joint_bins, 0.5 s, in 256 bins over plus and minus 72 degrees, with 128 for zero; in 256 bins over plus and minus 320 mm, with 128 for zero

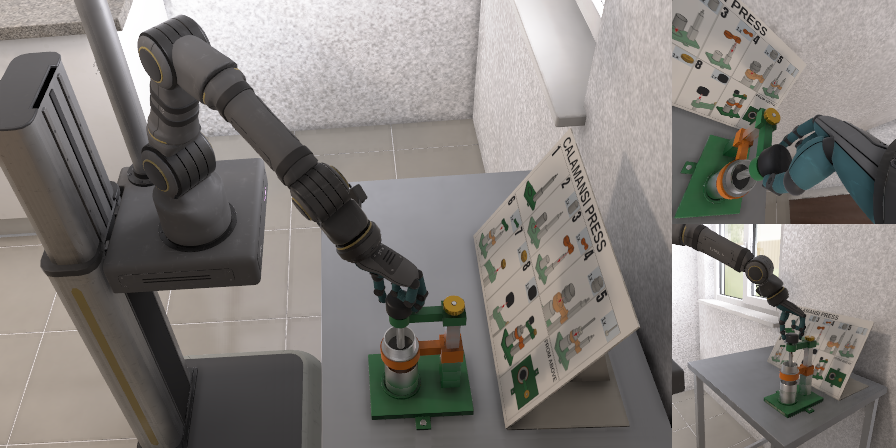R joints 42 11 -5 103 21 32 -31, 422 -319 1050, 1 0 -100, 87 -50 1, 24, tips 11 13 104, 15 62 106, 6 38 53. Torso joints 559. Base. Camera 383 -985 1896, -4 70 -71, 100 -1 -8

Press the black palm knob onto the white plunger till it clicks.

126 113 126 127 120 144 136 130 129 123 128 128 134 128 128 128 130 128 128 128 128
